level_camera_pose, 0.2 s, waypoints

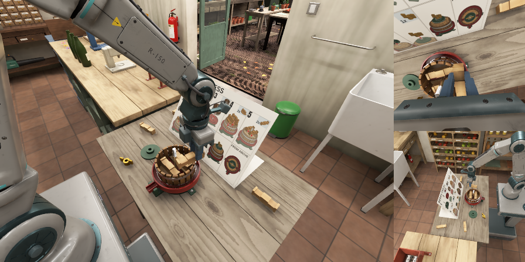R -1 416 359, 0 100 0, 52 0 -86, 21. Base. Camera 582, 0 67 74, 100 0 0
R500604340500600500552500414021 B500500500

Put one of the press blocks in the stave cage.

R492608344500600500562500421000
